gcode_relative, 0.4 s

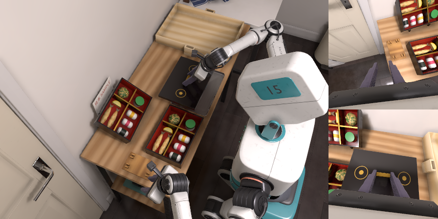R 479 -265 104, 51 0 -86, -1 -100 -1, 49. L 413 297 139, 50 -5 -87, -10 -99 0, 40. Camera 168 577 1294, 25 -46 -85, -90 -43 -3

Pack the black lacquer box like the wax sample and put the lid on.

T1 G91 G1 X-33.1 Y75.5 Z3.7 A0.0 B-0.2 C-0.7 S39.5
